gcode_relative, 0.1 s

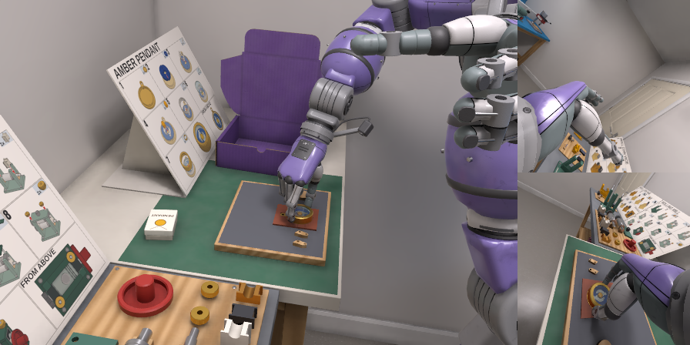R 444 -120 37, 0 -1 -100, 58 81 -1, 30, tips 15 15 124, 15 77 125, 6 45 64, -10 42 56. L 434 350 457, 93 36 -2, 36 -93 -3, 96, tips 15 12 123, 21 -106 124, 4 -106 125, -13 -107 122. Base. Camera 536 660 540, -1 -88 -48, -100 -2 5

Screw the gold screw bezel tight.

T1 G91 G1 X0.1 Y-0.1 Z-0.3 A0.0 B0.0 C-8.0 S15.1
